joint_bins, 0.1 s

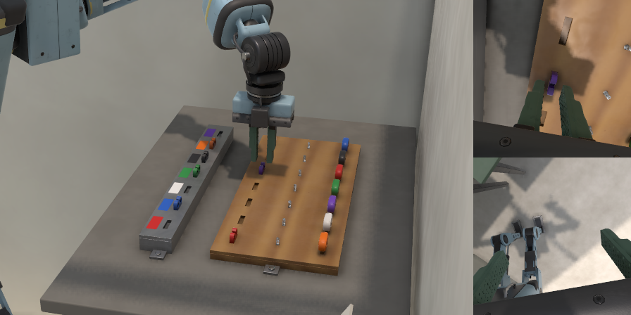R joints 28 127 27 123 -45 89 -138, 331 -320 332, 0 0 -100, 0 -100 0, 110. L joints 23 105 -17 107 -81 66 -43, 380 539 53, 0 0 -100, 83 55 0, 20. Torso joints 400. Base. Camera 1327 -462 720, -64 63 -44, 70 72 1

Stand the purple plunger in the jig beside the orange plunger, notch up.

128 128 128 128 128 128 128 255 125 125 130 127 125 127 129 46 128 128 128 128
